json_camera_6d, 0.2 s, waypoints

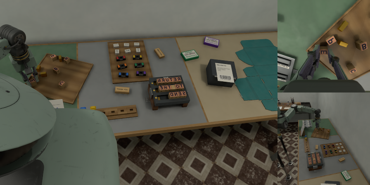R -476 -57 1036, -7 60 80, 84 -40 37, 23. Base. Camera 865, 7 -60 -80
{"arm": {"position": [-0.476, -0.057, 1.036], "rotation": [-0.543, -0.695, 0.471, 0.836, -0.400, 0.374], "gripper": 0.023}, "base": [0.000, 0.000, 0.000]}

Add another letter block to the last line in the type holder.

{"arm": {"position": [-0.471, -0.070, 1.018], "rotation": [-0.535, -0.696, 0.479, 0.842, -0.395, 0.367], "gripper": 0.018}, "base": [0.000, -0.001, 0.000]}
